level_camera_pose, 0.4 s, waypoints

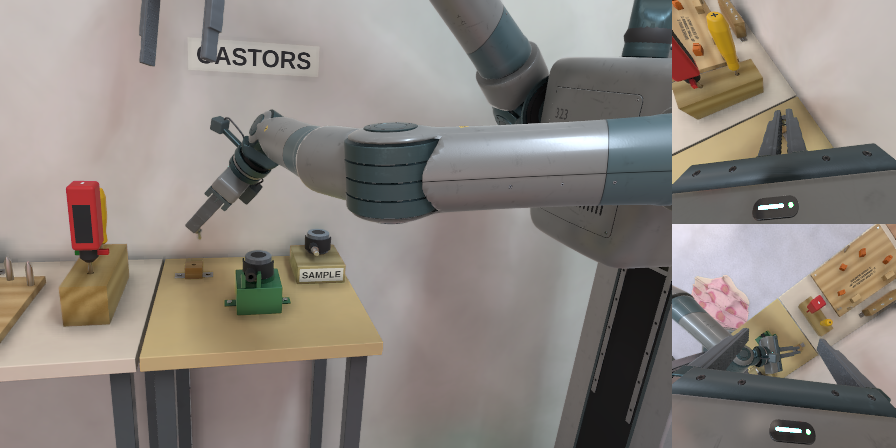R -250 9 831, -4 96 -26, -85 10 52, 128. L -252 316 921, -61 73 31, 21 -23 95, 9. Base. Camera 437, 2 31 95, 100 -6 0
R437502458496596474415510552128 L437579480439573531521477595009 B500500500

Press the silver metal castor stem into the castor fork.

R437502458495597474415510552128 L447573465447575540480444580000
